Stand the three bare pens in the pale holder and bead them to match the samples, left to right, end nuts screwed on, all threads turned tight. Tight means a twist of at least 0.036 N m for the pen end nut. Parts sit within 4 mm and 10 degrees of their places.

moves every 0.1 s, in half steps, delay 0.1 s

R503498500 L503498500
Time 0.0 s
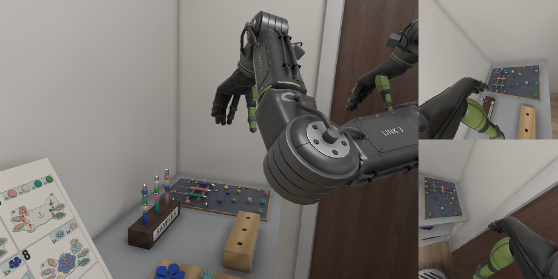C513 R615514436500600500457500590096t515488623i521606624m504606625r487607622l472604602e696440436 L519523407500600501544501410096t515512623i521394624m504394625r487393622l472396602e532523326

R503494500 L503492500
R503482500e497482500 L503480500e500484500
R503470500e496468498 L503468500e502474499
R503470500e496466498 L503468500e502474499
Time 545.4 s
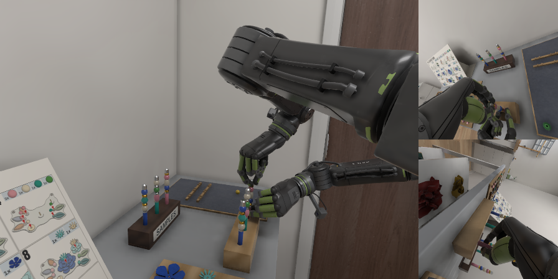C513 R530583410411537528470500404000t516535624i517555626m507545562r490543556l478541551e638538382 L529562410500600501599500516002t515462624i525444626m506445625r490460562l479461557e517491355

L502498499500604500500r500500497
L500498497500604500500r500499497l500500498e437488440
L500498497500604500500
L500498497500602500500e438504431
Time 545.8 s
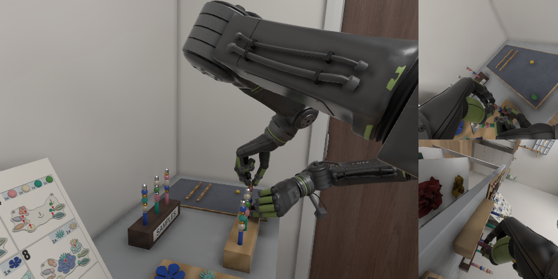C513 R530583410411537528470500405001t516535624i517555626m507545562r490543556l478541551e637538382 L529562410500600501581500441002t515462624i525444626m506445625r490459559l479460553e504486343

L500498497500600500500i498507497r500499498l500499498
L500498497500594500500
R505498496 L500498497499584498500e469510453
L502500499499576498500i498506498r499499499l500499499
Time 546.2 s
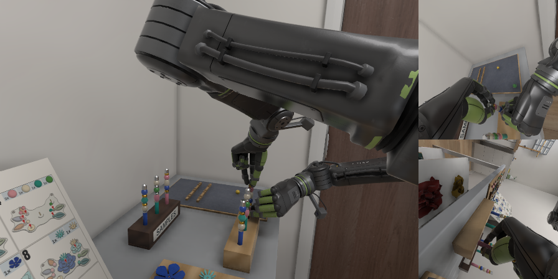C513 R530583410411537528470500404001t516535624i517555626m507545562r490543556l478541551e637538382 L529562410500600500520500402002t515462624i524445625m506445625r490458557l479459551e492488329

L500500500499568498500
L500498500500562500500
L500498500500562500500e487538492
L502500499499562498500e485564496
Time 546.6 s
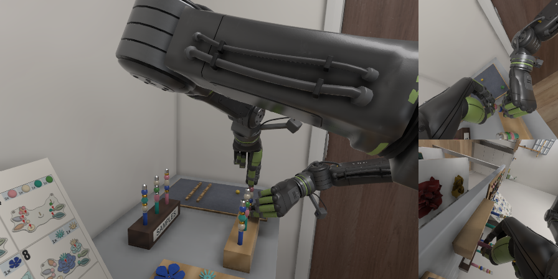C513 R530583410411537528470500404001t516535624i517555626m507545562r490543556l478541551e638538382 L529562410500600501469500405002t515462624i524444626m506445625r490457556l478458551e488490323

L502500499499564498500
L502498499500566500500
L502498499500576500500
L502498499499586498500
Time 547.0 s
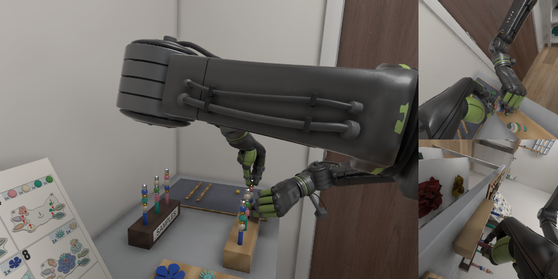C513 R530583410411537528470500405001t516535624i517555626m507545562r490543556l478541551e638538382 L528562410500600501428500430002t515462624i524444626m506445625r490457556l478458551e487501324

L503498500499594498500t500489497i498508497
L503498500500600500500
L504498499500604500500e573514590
L504498499498604501500
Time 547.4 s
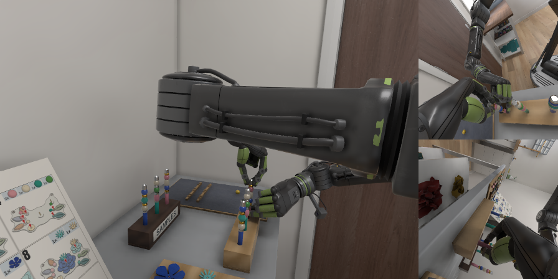C513 R530583410411537528470500405001t516535624i517555626m507545562r490543556l478541551e638538382 L528562411501600501400501495002t515462624i524444625m506445625r490457556l478458551e494508337

L504498499498592501500
L506498498498568501500
L504496495500542503500
hold
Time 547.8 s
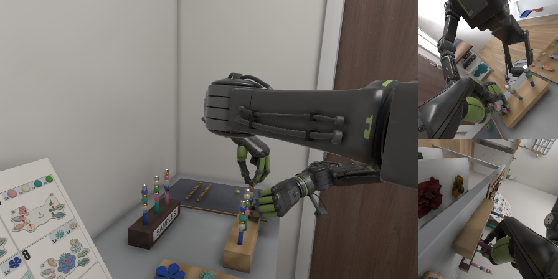C513 R531583410411537527470500404001t516535624i517555626m507545562r490543556l478541551e638538382 L529562411502600501415501552002t514462624i524445625m506445625r490457556l478458551e511510353

L502496496500504503500
hold
hold
Lt501494498i499504498m500502499
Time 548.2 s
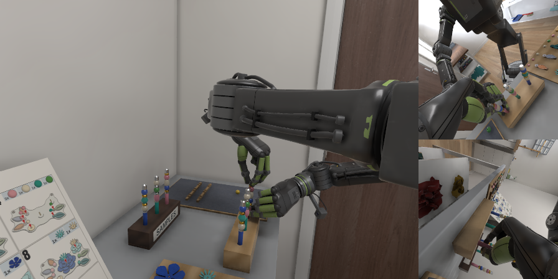C513 R530583410411537528470500405001t516535624i517555626m507545562r490543556l478541551e638538382 L528562411501600501417500556002t514462624i524445625m506445625r490457556l478458551e513510355

L502498496498496501500t501500500i500501500m500501500
L502498496500490500500t500502500i500498500m500498500
L502498496501486502500t500504500i500496500m500496500
Re496502498 L502498496501474502500t500509500i500491500m500491500r500501502l500501501e479496485
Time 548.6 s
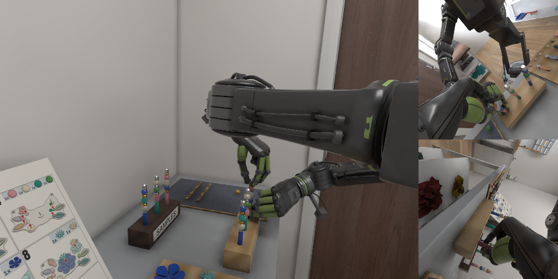C513 R531583410411537528470500404001t516535624i517555626m507545562r490543556l478541551e638538382 L528562411501600501415500553005t515463625i524443626m506444626r490457556l478458551e512510354

L503498498500456500500t500507500i500491500m500491500r500501504l501502505
L502498496500430500500i499494500m500495500l500501504
L503498493500410500500i499499500m500499500r500501506l501502504e423496425
L503496493502400499500i500501500l500501504
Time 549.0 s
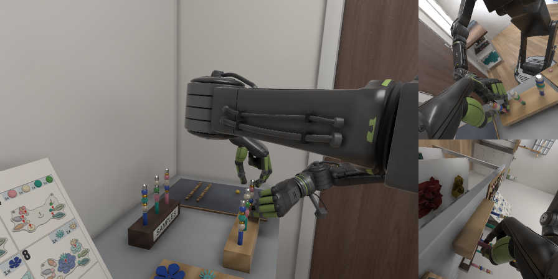C513 R531584410411537527470500404000t516535624i517555626m507545562r490543556l478541551e638538382 L528562411500600500402499521021t515471625i524434625m506434625r490459560l478460554e503509346

Rt501514495i502484493 L504496495503398500500i500502500r500501505l501501504e439484419
L505498496503404500500r500500502
L506496498502410499500r500500502e470464445
L503498498502418499500l500500501
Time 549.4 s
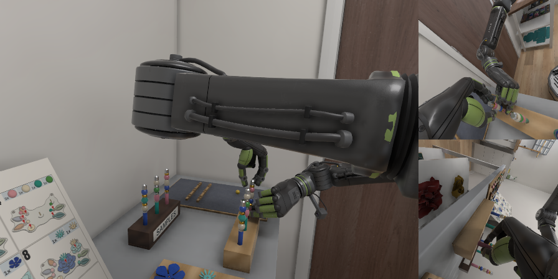C513 R530584410411537527470500404001t515534624i516555626m507545562r490543556l478541551e638538382 L528562410500600500418500442021t515471625i524436625m506435625r490460565l479461559e489506329

L503498498500428500500
L503496498500436500500
L503496498501436502500
L505498496501436502500e502490499
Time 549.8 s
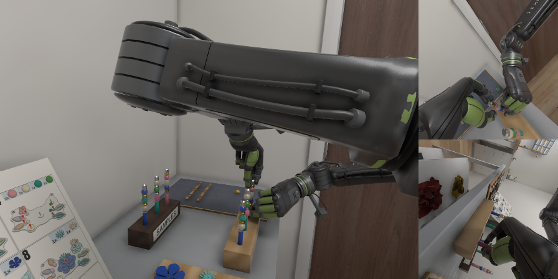C513 R531584410411537527470500404001t515534624i516555625m507545562r490543556l478541551e638538382 L528562410500600500459500409021t515471625i524436625m506435625r490459566l478461560e486497323

L506498498500436500500e501516509
L503498500500432500500
L501494502503422500500
L504496499503414500500
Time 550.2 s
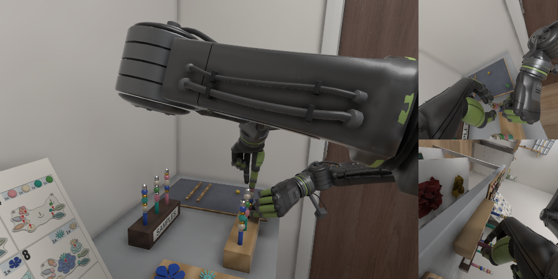C513 R530584410411537527470500404001t515534624i516555625m507545562r490543556l478541551e638538382 L529562410500600500508500400021t515471625i524436625m506435625r490459566l478461560e487497324

L506496501501406502500e541488564
L506498501500400500500
L504496499500396500500
L504498499498396501500e568500577
